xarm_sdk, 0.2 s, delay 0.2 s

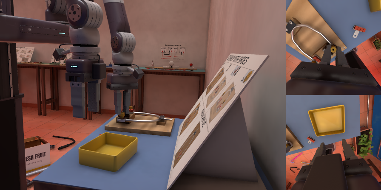R 451 -247 120, 1 0 -100, 0 -100 0, 56. L 446 -16 66, 0 0 -100, -70 -71 0, 19. Base. Camera 764 -759 267, -31 93 -18, 95 32 3
right.set_servo_cartesian([450.7, -246.8, 119.8, 179.9, -0.3, 0.0])
right.set_gripper_position(506)
left.set_servo_cartesian([445.8, -15.6, 66.1, 179.8, 0.0, -44.6])
left.set_gripper_position(175)
base.move(0.0, 0.0, 0.0)

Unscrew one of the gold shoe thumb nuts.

right.set_servo_cartesian([450.8, -246.6, 119.7, 179.8, -0.4, 0.0])
left.set_servo_cartesian([446.1, -15.3, 66.1, 179.8, 0.1, -41.9])
left.set_gripper_position(4)
base.move(-0.1, 0.0, 0.0)
